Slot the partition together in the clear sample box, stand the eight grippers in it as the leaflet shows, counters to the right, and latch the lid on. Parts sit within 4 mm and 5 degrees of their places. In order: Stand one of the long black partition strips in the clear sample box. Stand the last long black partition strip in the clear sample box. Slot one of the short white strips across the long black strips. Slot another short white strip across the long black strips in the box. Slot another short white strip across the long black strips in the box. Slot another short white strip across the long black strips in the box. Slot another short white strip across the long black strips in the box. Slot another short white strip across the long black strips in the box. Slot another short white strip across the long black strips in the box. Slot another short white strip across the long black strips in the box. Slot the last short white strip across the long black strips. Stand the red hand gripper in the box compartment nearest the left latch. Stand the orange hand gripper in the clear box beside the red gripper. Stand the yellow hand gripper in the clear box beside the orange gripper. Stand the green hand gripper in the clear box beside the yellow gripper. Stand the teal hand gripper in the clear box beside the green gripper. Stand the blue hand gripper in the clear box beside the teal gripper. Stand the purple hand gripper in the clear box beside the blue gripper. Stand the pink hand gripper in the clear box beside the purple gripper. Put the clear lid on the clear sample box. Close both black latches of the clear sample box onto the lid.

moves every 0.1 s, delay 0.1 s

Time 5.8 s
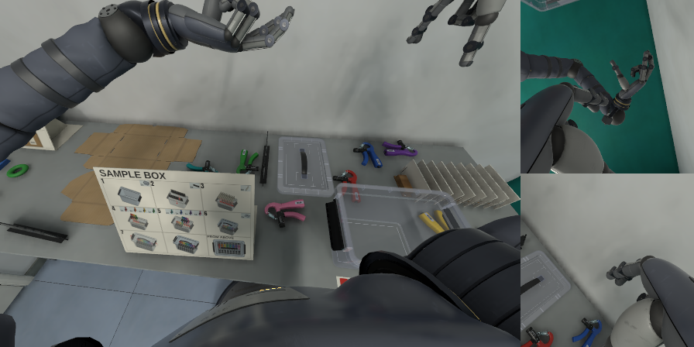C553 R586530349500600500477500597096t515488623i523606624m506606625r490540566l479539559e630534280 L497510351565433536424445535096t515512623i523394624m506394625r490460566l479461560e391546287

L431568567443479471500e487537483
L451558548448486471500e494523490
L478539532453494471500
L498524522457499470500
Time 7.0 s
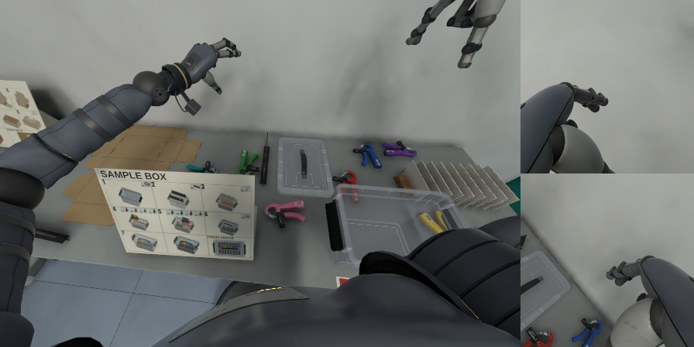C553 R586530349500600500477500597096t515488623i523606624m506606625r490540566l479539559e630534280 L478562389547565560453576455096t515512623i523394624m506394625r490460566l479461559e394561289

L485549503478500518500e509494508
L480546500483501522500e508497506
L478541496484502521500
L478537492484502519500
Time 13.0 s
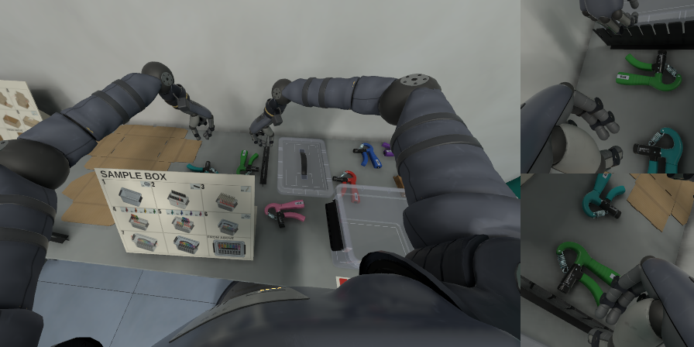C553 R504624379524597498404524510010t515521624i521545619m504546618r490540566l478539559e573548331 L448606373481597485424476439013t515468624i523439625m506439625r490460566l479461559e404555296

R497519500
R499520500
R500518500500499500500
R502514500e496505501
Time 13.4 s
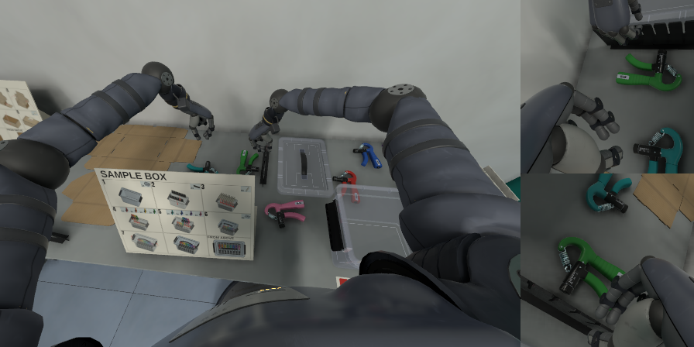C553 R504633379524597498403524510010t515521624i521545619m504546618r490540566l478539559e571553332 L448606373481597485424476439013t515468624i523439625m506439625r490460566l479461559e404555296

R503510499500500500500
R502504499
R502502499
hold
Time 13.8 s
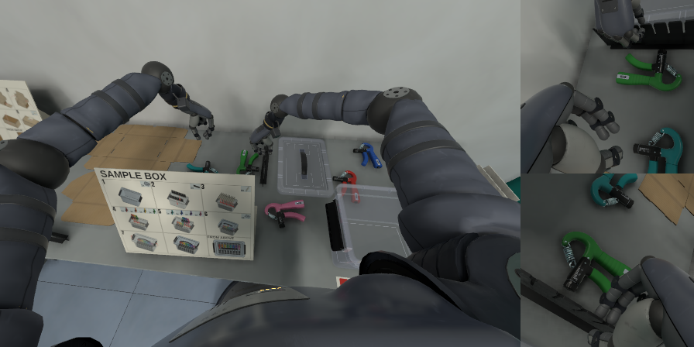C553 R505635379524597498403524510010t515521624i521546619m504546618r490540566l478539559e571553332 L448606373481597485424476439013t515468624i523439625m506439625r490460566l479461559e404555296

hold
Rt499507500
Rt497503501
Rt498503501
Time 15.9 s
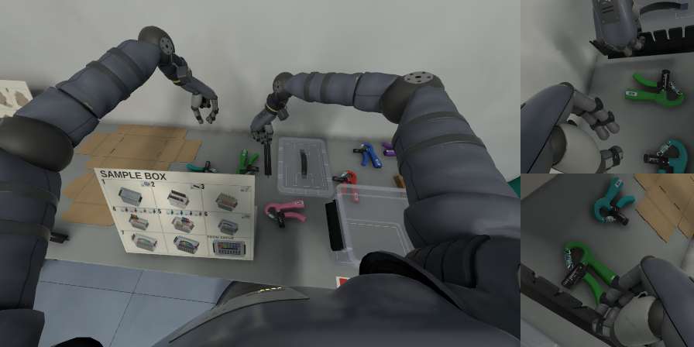C553 R507616379525597502403525496000t514534626i521548621m504547619r490540566l478539559e574546331 L456587375481597485422476442013t515468624i523439625m506439625r490460566l479461559e410547300

R510451497500482499500t502516495m501495496e503478497 L507481502500501500500
R510452496501482498500t501518494 L503491501
R510453495501482498500
R511454495500482498500t499506499m499499499
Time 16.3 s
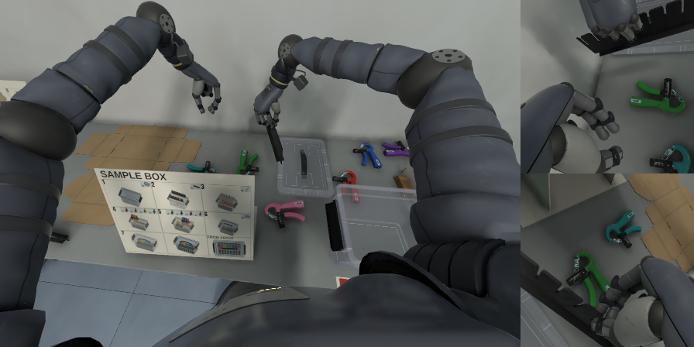C553 R512592378525596511410528467000t516535625i521548622m507548619r490540566l478539559e577535329 L458580376480597486421475444013t515468624i523439625m506439625r490460566l479461559e415542302

R512454495500483498500t498510498
R512454495500483498500t498514496i500498499e497480496 L500500500
R513453495500482498500t499518494m500498499e496478495
R513454495500484498500e496480495
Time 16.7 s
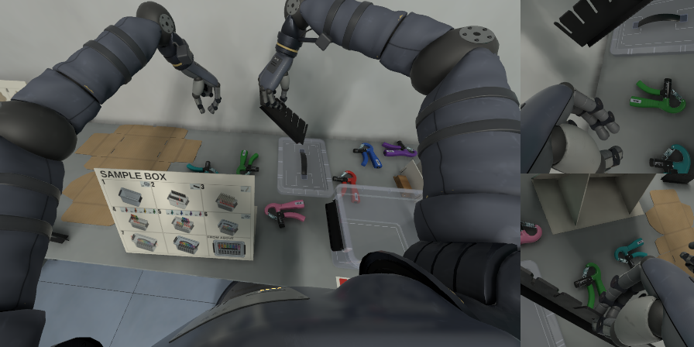C553 R517574376524596518420529448000t514536626i522549622m505549619r490540566l478539559e577529328 L458580376480597486421475444013t515468624i523439626m506439625r490460566l479461559e415542301

R512458495501486498500t499517494e496482495
R509468496500490499500
R506480498500494499500
R503491500
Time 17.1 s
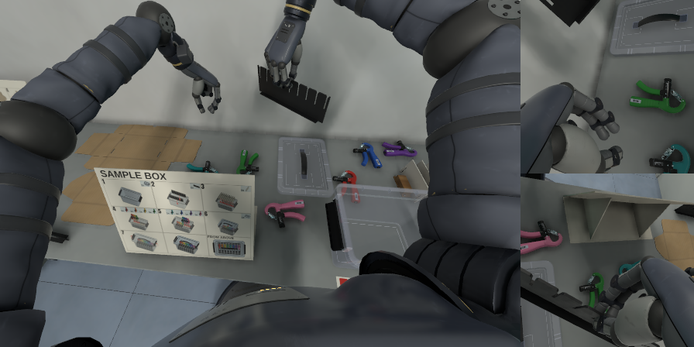C553 R521558374521595522432531434000t514537625i522549622m506550620r490540566l478539559e576521326 L458580376480597486421475444013t515468624i523439625m506439625r490460566l479461559e415542302

hold
hold
hold
B498500502
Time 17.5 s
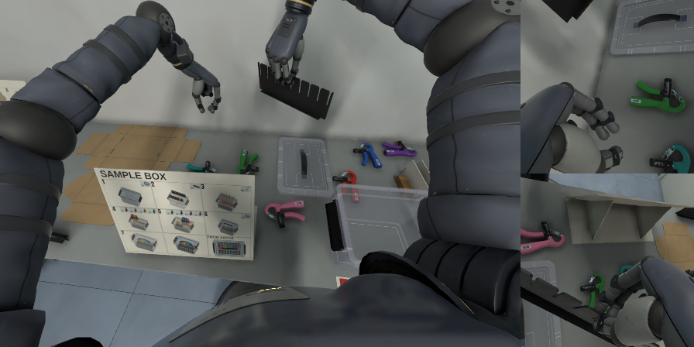C553 R522557374522595523433532433000t514537625i522549622m506550620r490540566l478539559e575520326 L458580376480597486421475444013t515468624i523439625m506439625r490460566l479461559e415542302

B490500509
B479500519
B469499529
R498496494 L499496494 B460499537
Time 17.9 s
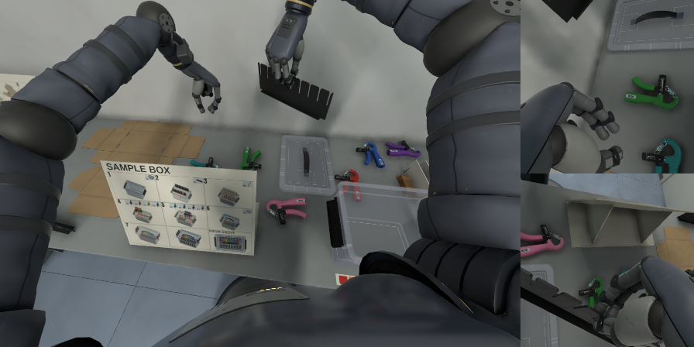C553 R522558374522595522433531433000t514537625i522549622m506550620r490540566l478539559e576520325 L458581376480597485421475444013t515468624i523439626m506439625r490460566l479461559e415542303

L498497495 B451498544
B444497550
R500499498500499500500 B439497555
L500499498 B435497556
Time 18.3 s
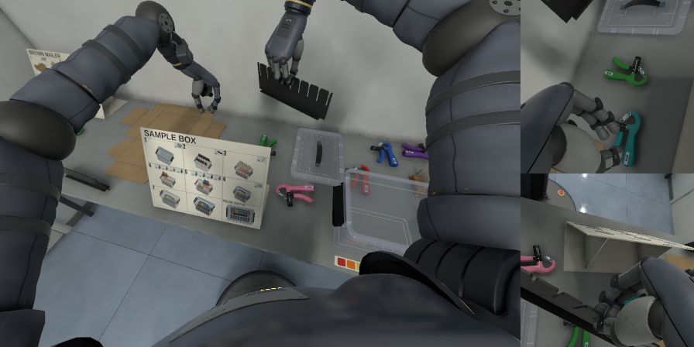C553 R521557374522595523433532433000t514537625i522549622m506550620r490540566l478539559e576520327 L458580376480597485421475444013t515468624i523439626m506439625r490460566l479461559e416542306

B433497558
B434496559
B436496558
B440497553
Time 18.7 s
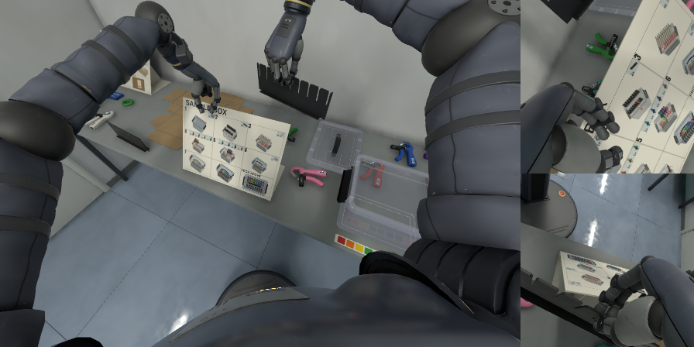C553 R521557374522595523433532433000t514537625i522549622m506550620r490540566l478539559e576520328 L458580376480597486421475444013t515468624i523439626m506439625r490460566l479461559e416542307

B445497547
B452498542
B460498534
R501501502 L501501502 B470499525
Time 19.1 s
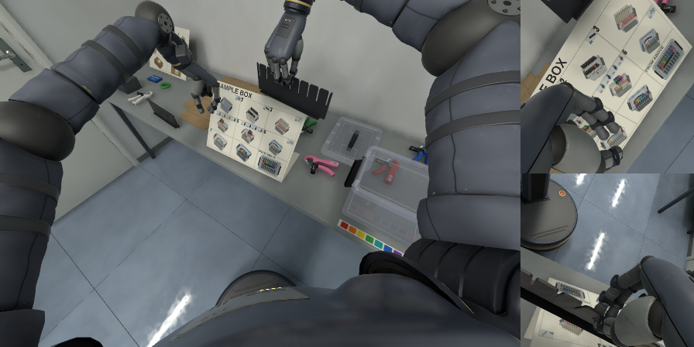C553 R521557374522595523433532433000t514537625i522549622m506550620r490540566l478539559e575520328 L458580376480597486421476444013t515468624i523439626m506439625r490460566l479461559e415542305

B481499517
R502502503 L502502504 B492499507
B501499503
R501501503 B509499503
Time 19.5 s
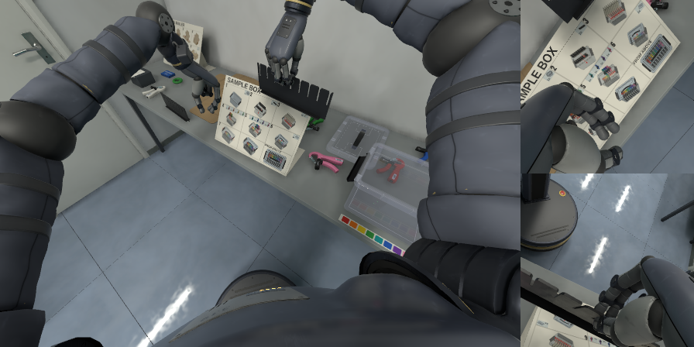C553 R522557374522595523433532433000t514537625i522549622m506550620r490540566l478539559e575520326 L458580376480597486421476444013t515468624i523439626m506439625r490460566l479461559e415542302

B516500507
R498500501500501500500 B524500511
B531500513
B537500515
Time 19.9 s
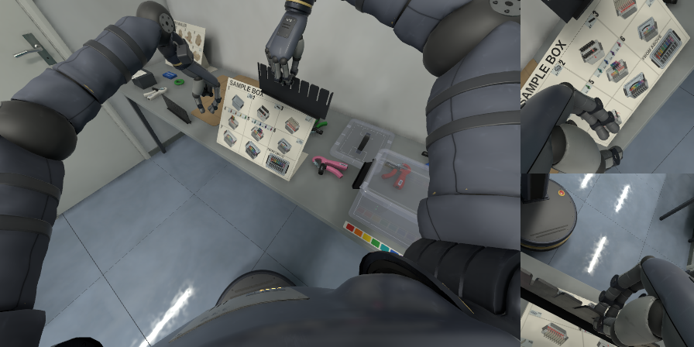C553 R522557374522595523433532433000t514537625i522549622m506550620r490540566l478539559e575521327 L458580376480597486421475444013t515468624i523439626m506439625r490460566l479461559e415542302

B542500517
B548501518
B553501520
L498500500 B558501520
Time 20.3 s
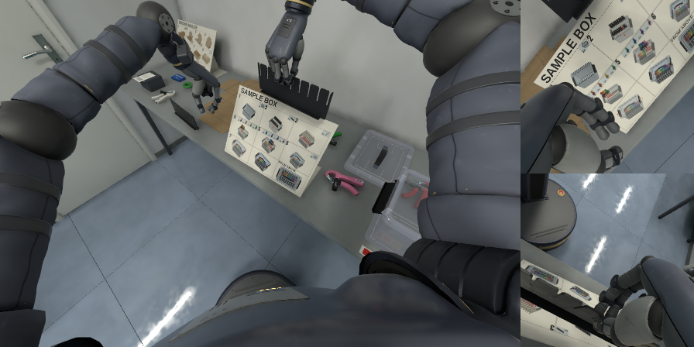C553 R522557374522595523433532433000t514537625i522549622m506550620r490540566l478539559e576521323 L458580376480597486421475444013t515468624i523439626m506439625r490460566l479461559e416542300

B561501520
B564501522
B565502522
B566502523
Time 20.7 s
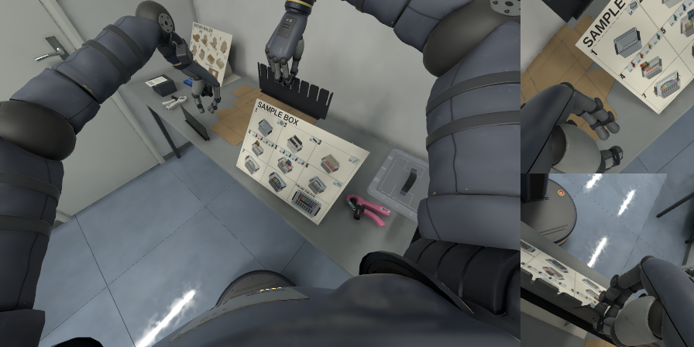C553 R522557374522595523433531433000t514537625i522549622m506550620r490540566l478539559e575520326 L458580376480597486421475444013t515468624i523439626m506439625r490460566l479461559e414542301

B567502521
B567502520
B565502520
B563502519
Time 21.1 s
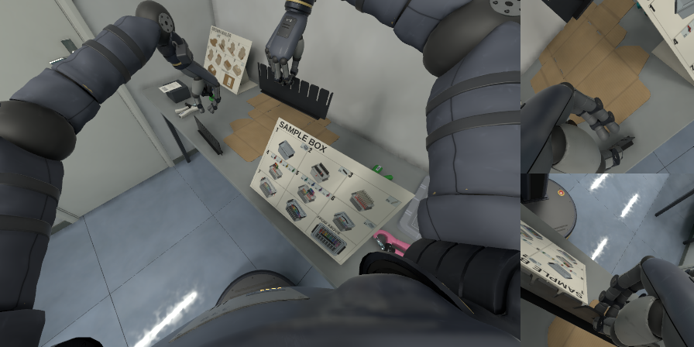C553 R522557374522595523433531433000t514537625i522549622m506550620r490540566l478539559e577520321 L458580376480597486421475444013t515468624i523439626m506439625r490460566l479461559e416542299

B560501517
L501499499 B557501516
B552501516
B547501515
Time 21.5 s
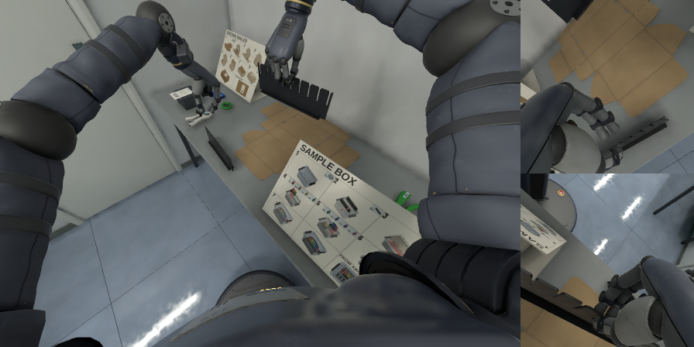C553 R522557374522595523433531433000t514537625i522549622m506550620r490540566l478539559e575520325 L459580376480597485421475444013t515468624i523439626m506439625r490460566l479461559e415542301

B541501513
B535501511
B529501508
B522501505
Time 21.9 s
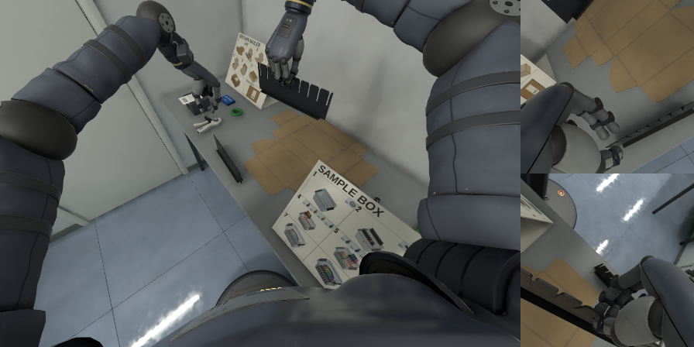C553 R522557374522595523433531433000t514537625i522549622m506550620r490540566l478539559e576520323 L459580376480597485421475444013t515468624i523439626m506439625r490460566l479461559e416542300

B515501503
L500499498 B507500501
hold
hold
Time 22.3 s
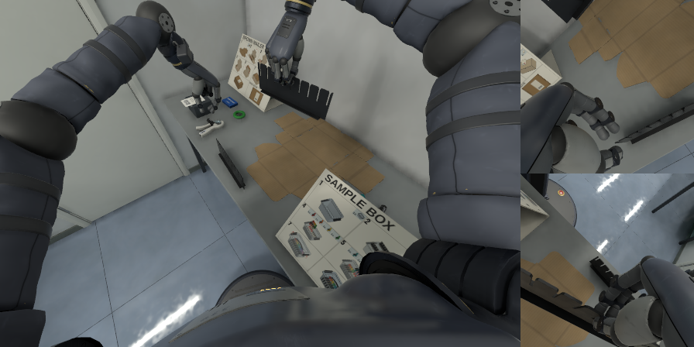C553 R522557374522595523433531433000t514537625i522549622m506550620r490540566l478539559e575520325 L458580376480597485421475444013t515468624i523439626m506439625r490460566l479461559e415542301

hold
L500500500
hold
hold
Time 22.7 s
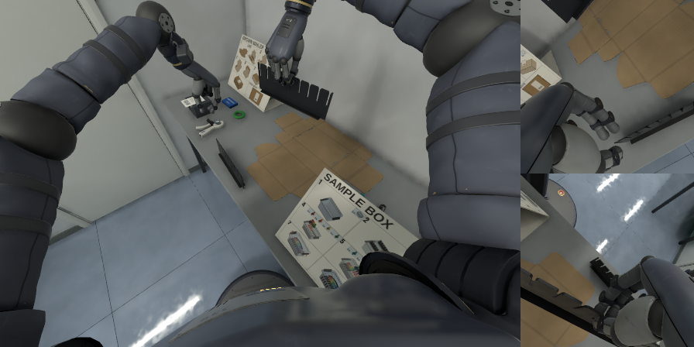C553 R522557374522595523433532433000t514537625i522549622m506550620r490540566l478539559e575520326 L458580376480597486421475444013t515468624i523439626m506439625r490460566l479461559e415542301

hold
L501501499
L503509499
L505520498500501500500
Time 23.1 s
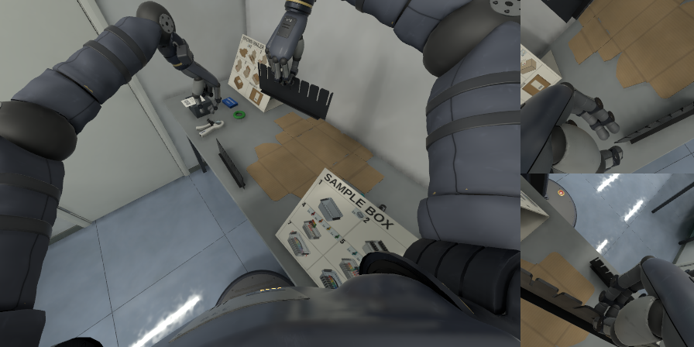C553 R522557374522595523433532433000t514537625i522549622m506550620r490540566l478539559e575520326 L459582376480597486421475444013t515468624i523439626m506439625r490460566l479461559e415543302

L509533498500502500500
L512543497500502500500
L515550496500503500500
L515552496500503500500e504525500
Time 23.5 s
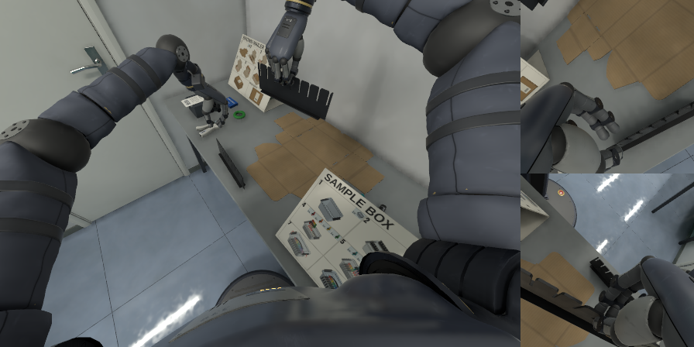C553 R522557374522595523433532433000t514537625i522549622m506550620r490540566l478539559e575520326 L464599375479597486419475446013t515468624i523439626m506439625r490460566l479461559e415553302

L515550495501503500500e504523500
L513545496501503499500e505523499
L510534497e505518499
L506522498500501500500
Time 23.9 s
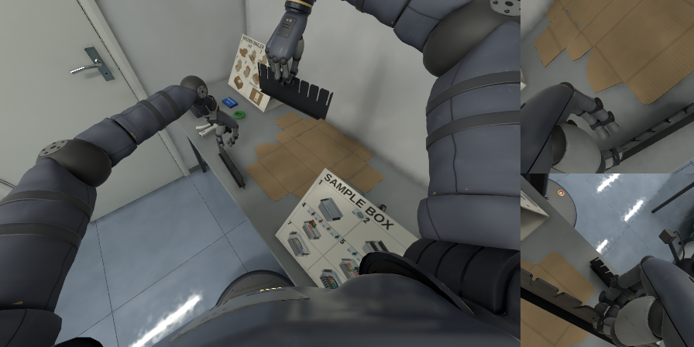C553 R522557374522595523433532433000t514537625i522549622m506550620r490540566l478539559e575520326 L469619373480597487417476450013t515468624i523439626m506439625r490460566l479461559e417562302

L503510499
hold
hold
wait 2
Lt500507500i498506500m498509499
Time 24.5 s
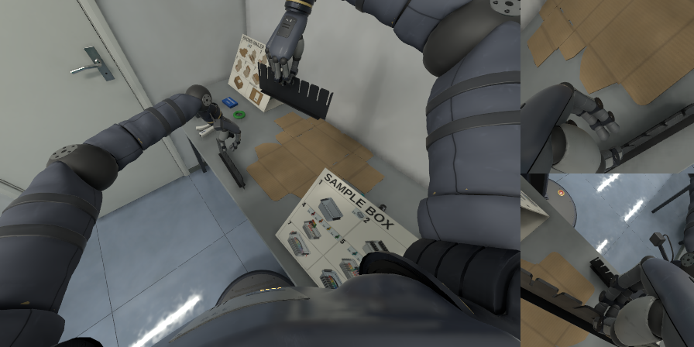C553 R522557374522595523433532433000t514537625i522549622m506550620r490540566l478539559e575520326 L470621373479597487417476450013t515468624i523439626m506439625r490460566l479461559e418563302

Lt500511500i497516494m498514493
hold
Li499509495
Li500503498
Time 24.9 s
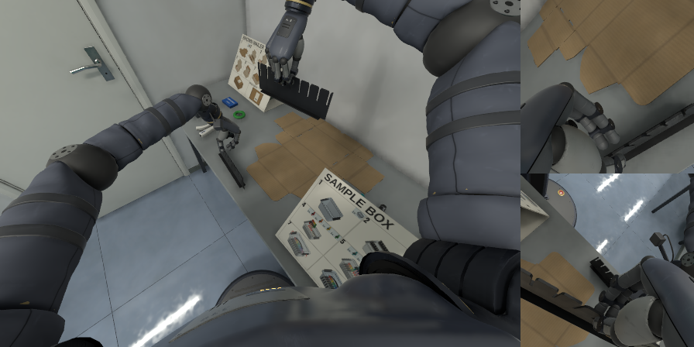C553 R522557374522595523433532433000t514537625i522549622m506550620r490540566l478539559e575520326 L470621373479597487417476450009t515477624i521454620m504452619r490460566l479461559e418563302

Lt500501500m500501500
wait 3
L501506500
L502513500
L502518500
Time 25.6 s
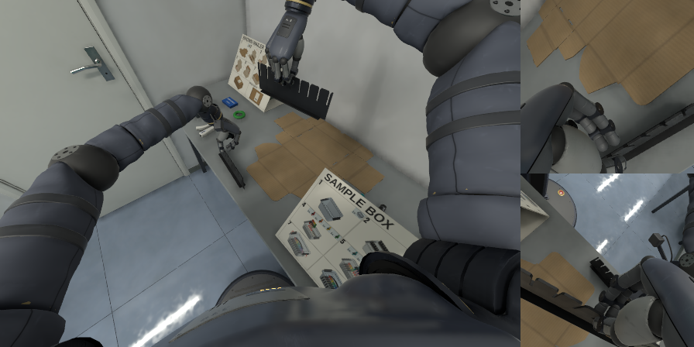C553 R522557374522595523433532433000t514537625i522549622m506550620r490540566l478539559e575520326 L471623373479597487417476450009t515479624i521455619m504454618r490460566l479461559e418564302

L502519501t500501500
L501519500
L500517500
L499514499
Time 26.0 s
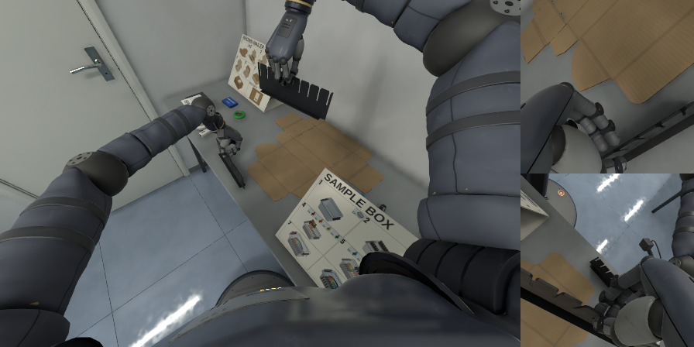C553 R522557374522595523433532433000t514537625i522549622m506550620r490540566l478539559e575520326 L471632373479597487417476450010t515480624i521455619m504454618r490460566l479461559e421569301

L497510498
L497505498
hold
L500500500
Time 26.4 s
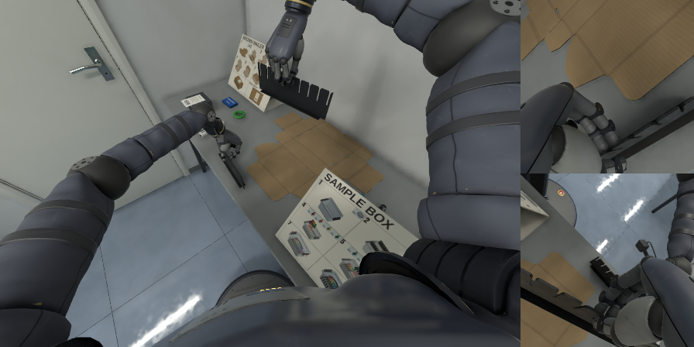C553 R522557374522595523433532433000t514537625i522549622m506550620r490540566l478539559e575520326 L470635372479597487417476450010t515480624i521455619m504454618r490460566l479461559e421571301

hold
Lt500493500
Lt498497502
Lt498497502
Lt499495501
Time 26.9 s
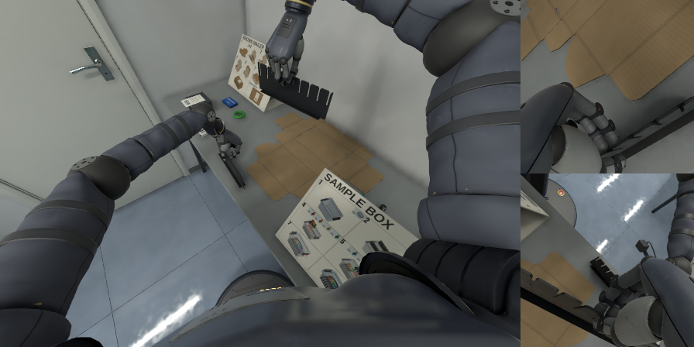C553 R522557374522595523433532433000t514537625i522549622m506550620r490540566l478539559e575520326 L470635373479597487417476450006t514476625i521455619m504454618r490460566l479461559e421571301

Lt501490499
Lt501488499
Lt501489499
Lt501490498
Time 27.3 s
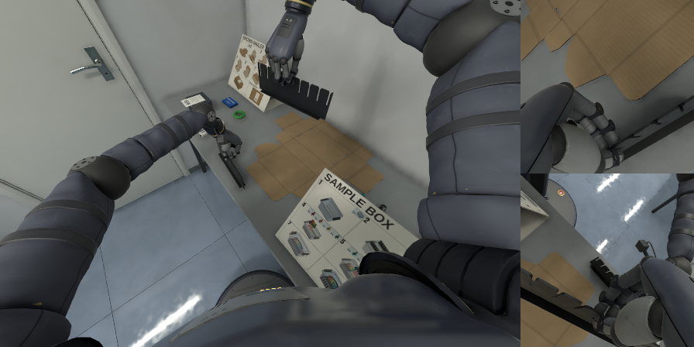C553 R522557374522595523433532433000t514537625i522549622m506550620r490540566l478539559e575520326 L470635373479597487417476450000t514469626i521455620m504454618r490460566l479461559e421571301

Lt502486497i499501500
Lt502483496i499502500m500501499
Lt502483495i499504499m501502498
Lt502483494i500506497m501504497
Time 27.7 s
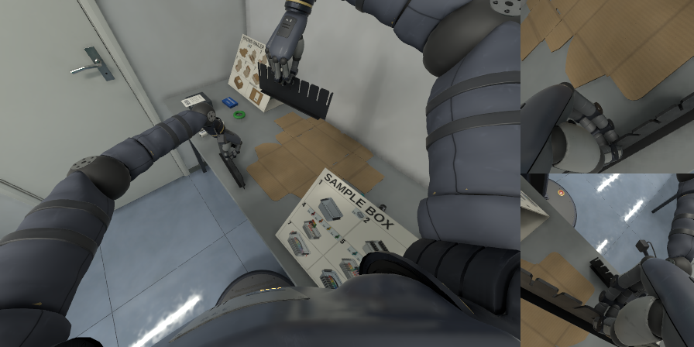C553 R522557374522595523433532433000t514537625i522549622m506550620r490540566l478539559e575520326 L470634373479597487417476450000t514465626i520452621m504452619r490460566l479461559e421571301

Lm501506496
R500500499 L500500500
R502502496500499500500 L500492499
R503505493501498501500 L501483498t500494498m499502499
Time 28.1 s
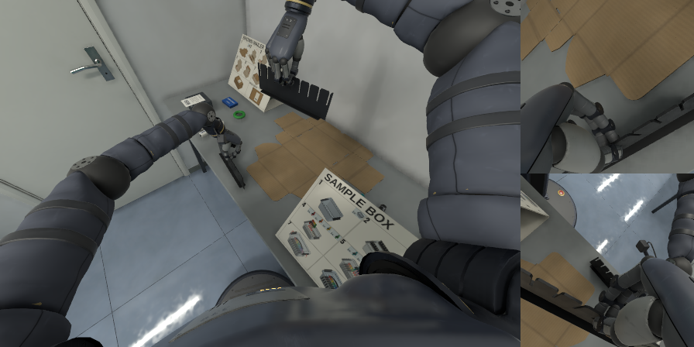C553 R522557374522595523433532433000t514537625i522549622m506550620r490540566l478539559e575520326 L470634372479597487417476450000t515465625i521454620m507452619r490460566l479461559e421571301

R503506492501498501500 L505474494500498499500t501490497m499503499
R503504493500498501500 L511467488499496499500t501486496e488482500
R502502495 L515462482499494499500e486478500
L517458479499493500500i499505497
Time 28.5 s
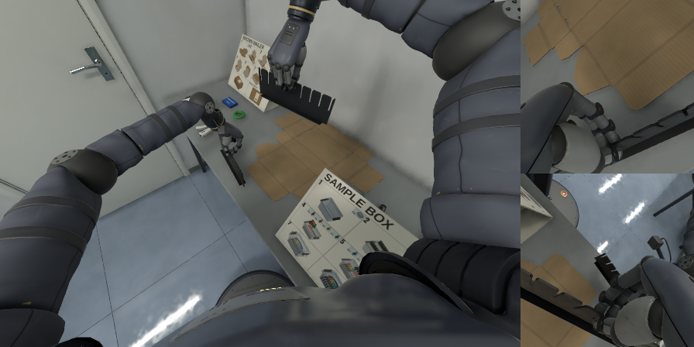C553 R523560371520595524434531431000t514537625i522549622m506550620r490540566l478539559e580522325 L475620368481597486419476446000t514466625i521454620m507452619r490460566l479461559e415563300

L519457477499493500500t502485496
L520457477498493499500
L520458477498493500500
L521459476499494501500
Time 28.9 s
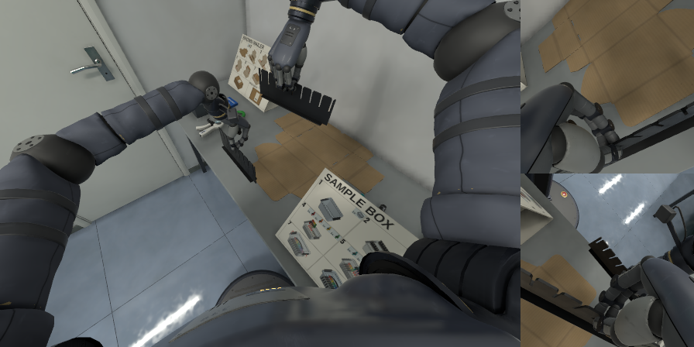C553 R523559371520595524434531431000t514537625i522549622m506550620r490540566l478539559e580522325 L482604359483597482425476439000t514466626i520454620m507452619r490460566l479461559e412557300

Re500500500 L522459475499494501500e503474502
L522460474499495501500e507473503
L521463475499496501500e508475502
L519467478500497501500
